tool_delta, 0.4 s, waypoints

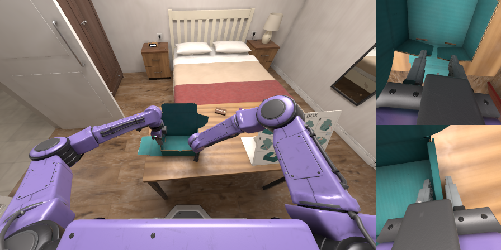R 66 690 407, 9 84 53, 99 -12 1, 28. L -155 629 387, 2 100 1, -3 1 -100, 45. Base. Head 0 52. Camera 715, 0 79 62, 100 0 0

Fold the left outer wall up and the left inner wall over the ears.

R497501511499504501500 L469507472504510459500 B500500500 E500500
